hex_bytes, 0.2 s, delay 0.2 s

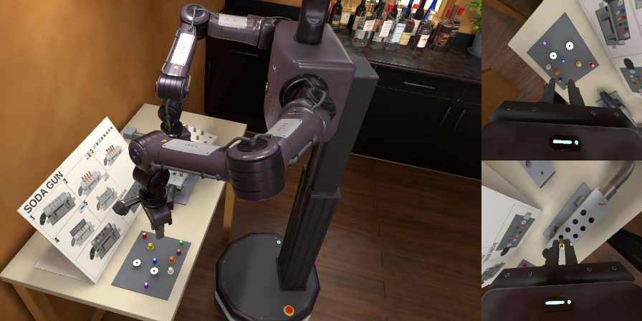R -160 815 907, 0 100 0, 85 -1 53, 11. L -159 796 600, 0 100 0, -53 0 85, 25. Base. Camera 1812, 6 66 75, 100 -9 0

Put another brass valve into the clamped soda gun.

7F9801833800800800FFF7FD8047FE800800800C57800800800
